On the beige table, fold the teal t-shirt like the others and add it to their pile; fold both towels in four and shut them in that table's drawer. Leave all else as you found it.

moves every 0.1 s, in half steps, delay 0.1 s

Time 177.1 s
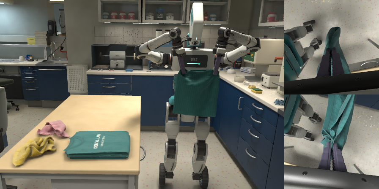C515 R570567627528595511514508401006e500535665 L620567623491599510482509402005e690520654

B548500500
L500502498 B552500500
B556500500
L500500500 B560500500
B563500500
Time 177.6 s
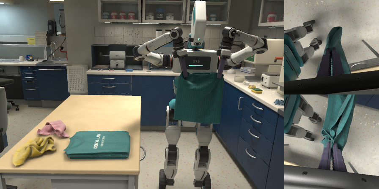C515 R568567599528595511514508401006e497535638 L618567595491599510481508402005e687520626

B565500500
B568500500
B570500500
B571500500
B572500500
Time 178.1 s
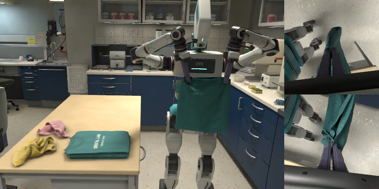C515 R565567562528595512514508401006e495535601 L615567557491599510481509402005e685520590

B572500500
B571500500
B570500500
B569500500
B568500500
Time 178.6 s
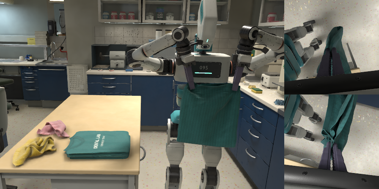C515 R562567522528595512514508401006e492535562 L612567518491599510481509402005e681520550

B565500500
B562500500
B559500500
B555500500
B551501500
